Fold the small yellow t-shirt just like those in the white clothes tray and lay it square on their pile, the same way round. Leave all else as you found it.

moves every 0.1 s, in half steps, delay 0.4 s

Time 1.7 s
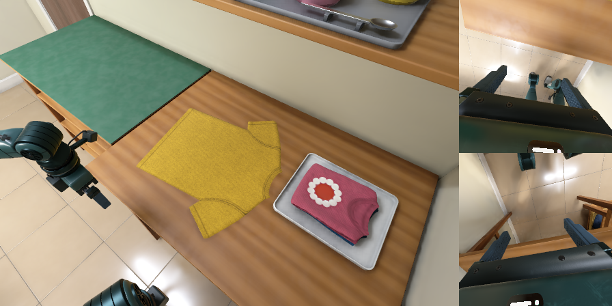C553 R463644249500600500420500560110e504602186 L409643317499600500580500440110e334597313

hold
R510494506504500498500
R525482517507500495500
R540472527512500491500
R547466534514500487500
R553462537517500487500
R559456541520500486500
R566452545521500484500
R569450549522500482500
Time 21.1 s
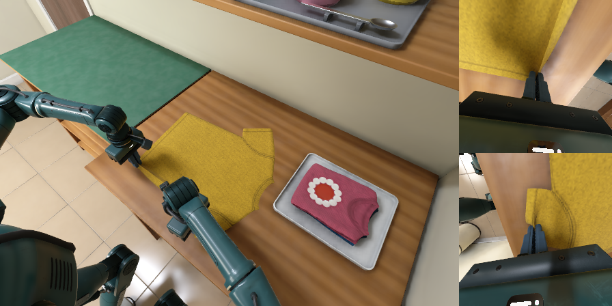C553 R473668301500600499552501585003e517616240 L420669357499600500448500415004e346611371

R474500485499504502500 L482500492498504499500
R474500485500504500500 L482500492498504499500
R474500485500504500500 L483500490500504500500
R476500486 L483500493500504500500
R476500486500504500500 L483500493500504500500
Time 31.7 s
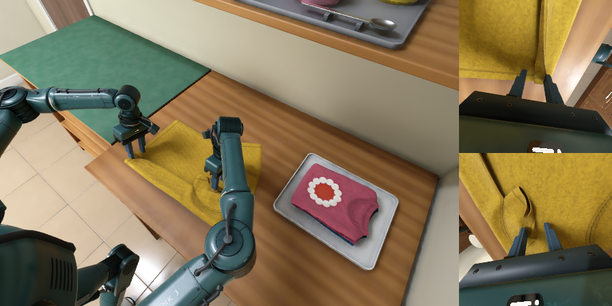C553 R489666338484597480558526577035e501610274 L418668367485597479442474423035e351612371

R509502512512500491500 L508502514512500491500
R511500513507500495500 L510500515507500495500
R512500516504500498500 L512500516504500498500
R512500516504500498500 L512500516504500498500
R510502515504500498500 L511500513504500498500
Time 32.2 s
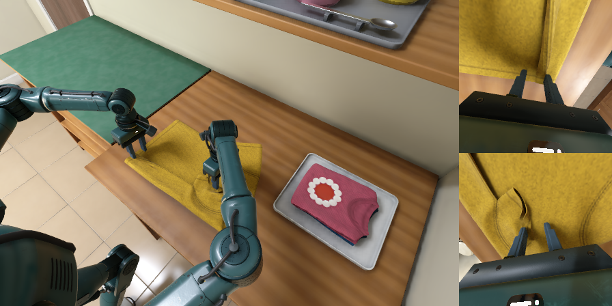C553 R491667340495600492560509579035e504608269 L420668369494600493440490421035e348610371

R510502515504498498500 L511502513504500498500
R512502516504500498500 L512502516505500496500
R512500516505500496500 L512500516
R513500514 L510500515504500498500
R513498514504500498500 L510500515504500498500
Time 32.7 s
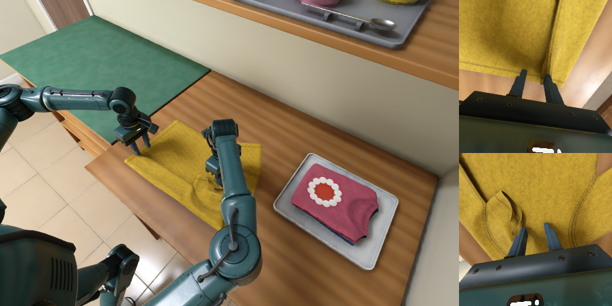C553 R494667344497600496560505580035e503608271 L423668373496600496440495420035e350610371

R510492515 L510492515
R508482514501500498500 L513482514
R508478514 L513478514
R511478513 L509476512
R507472511 L506470510
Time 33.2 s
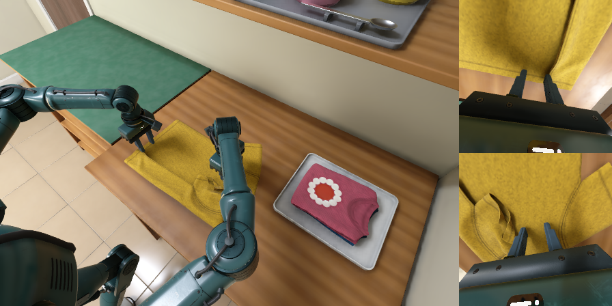C553 R497667348500600499560501580035e501608273 L426668377499600500440499420035e351610371

R505462507 L505462507
R504458505 L504460505
R504462505 L504462505
R502476504 L501476503
L500492500
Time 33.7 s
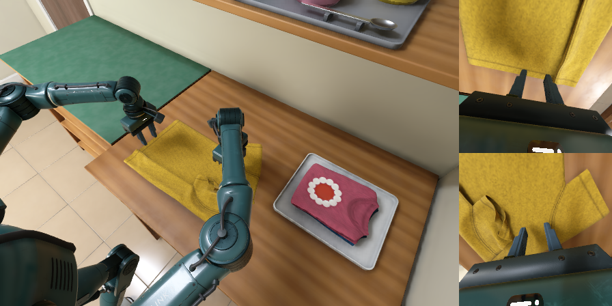C553 R499660351500600499560500580035e498605276 L428662380499600500440499420035e354607371

R500500500
hold
R498502496500500500496
R488506481
R477510464500500500495
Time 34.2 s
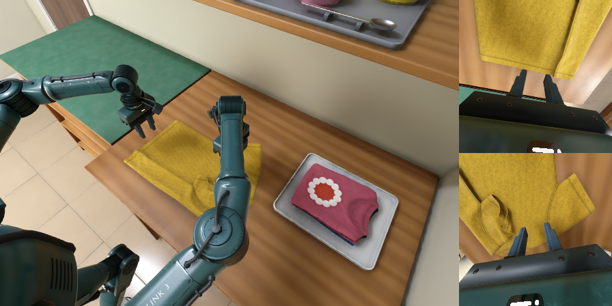C553 R500654352500600499560500580035e497603277 L429655381499600500440499420035e355605370

R473510455e535492455
R471512454500500500495
R471512454
R471512454499500502496
R471510454
R471512454502500501496
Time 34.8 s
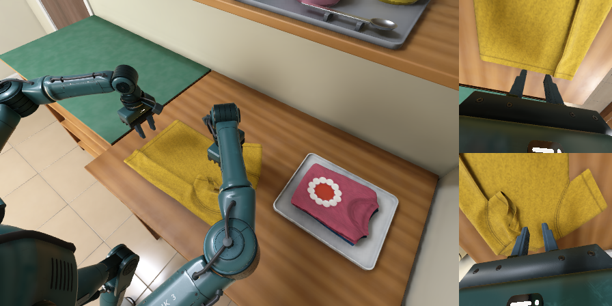C553 R495656344501600500560500580022e504602268 L429655381499600500440499420035e355605370

R471512454
R472512456499500502496
R479514467
R488518481
R494520487
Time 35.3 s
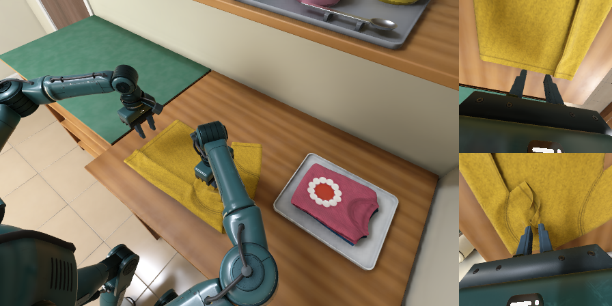C553 R487659332500600501560499580013e510603258 L429655381499600500440499420035e355605370

R494520487500500500491
R492520486
R493518489
R497512494
R499504497
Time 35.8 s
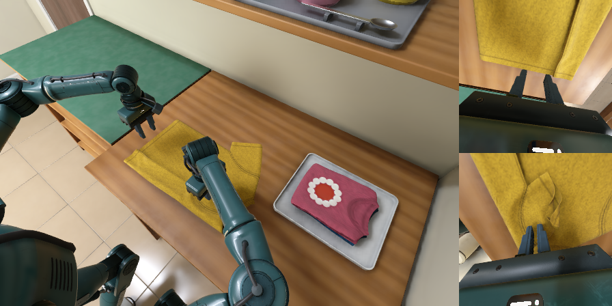C553 R483663325500600500560500580004e512604255 L429655381499600500440499420035e355605370

hold
hold
hold
R500502500
R500504500
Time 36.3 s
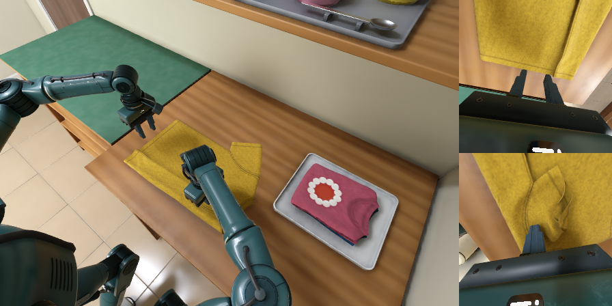C553 R482666323500600500560500580000e513606254 L429655381499600500440499420035e355605370

R500504500
R500504500
R500506500
R500506500
R500504500
R500504500
R500506500
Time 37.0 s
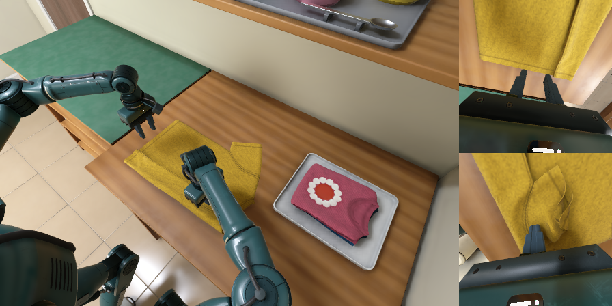C553 R482667323500600500560500580000e513606254 L429655381499600500440499420035e355605370

R500506500
R500504500
R500504500
R500506500
R500506500
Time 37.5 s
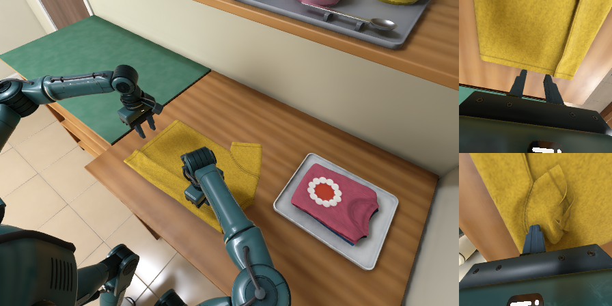C553 R482669323500600500560500580000e513607254 L429655381499600500440499420035e355605370

R500504500
R500504500
R500500500
hold
hold
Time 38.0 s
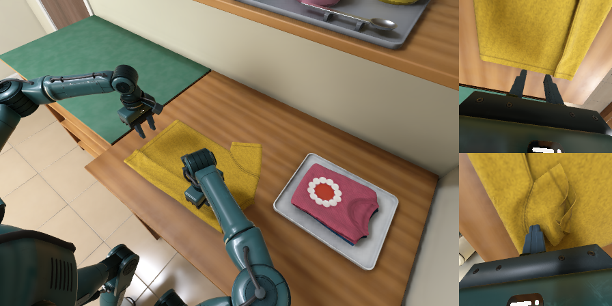C553 R482670323500600500560500580000e513607254 L429655381499600500440499420035e355605370

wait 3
R501496503
R504492505
R509492512
R512498516
R512500516
R513500517
